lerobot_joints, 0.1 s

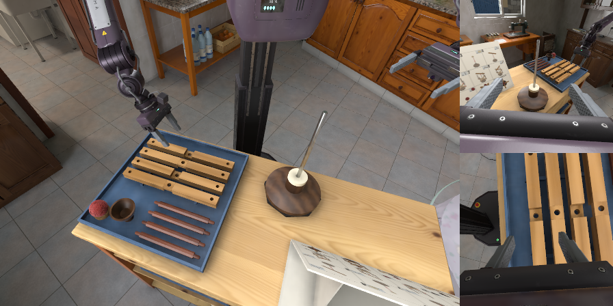R joints 61 109 -111 121 -29 9 -149, 247 -366 104, 21 40 -89, 89 -46 0, 72. L joints 74 111 -94 119 -18 59 -126, 376 291 361, 30 -92 -26, -95 -31 0, 110. Torso joints 886. Base. Camera 830 -241 690, -63 9 -77, 13 99 1
{"right_j1.pos": 61.0, "right_j2.pos": 109.2, "right_j3.pos": -110.7, "right_j4.pos": 121.3, "right_j5.pos": -29.0, "right_j6.pos": 8.9, "right_j7.pos": -149.3, "right_grip.pos": 65, "left_j1.pos": 73.9, "left_j2.pos": 110.6, "left_j3.pos": -94.3, "left_j4.pos": 118.6, "left_j5.pos": -18.2, "left_j6.pos": 58.7, "left_j7.pos": -125.6, "left_grip.pos": 100, "t1.pos": 885.9, "forward.pos": 0.0, "left.pos": 0.0, "turn_left.pos": 0.0}

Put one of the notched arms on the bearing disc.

{"right_j1.pos": 60.7, "right_j2.pos": 108.1, "right_j3.pos": -111.6, "right_j4.pos": 120.6, "right_j5.pos": -27.7, "right_j6.pos": 8.6, "right_j7.pos": -149.3, "right_grip.pos": 34, "left_j1.pos": 73.9, "left_j2.pos": 110.6, "left_j3.pos": -94.3, "left_j4.pos": 118.6, "left_j5.pos": -18.2, "left_j6.pos": 58.7, "left_j7.pos": -125.6, "left_grip.pos": 100, "t1.pos": 885.9, "forward.pos": 0.1, "left.pos": -0.1, "turn_left.pos": 0.0}
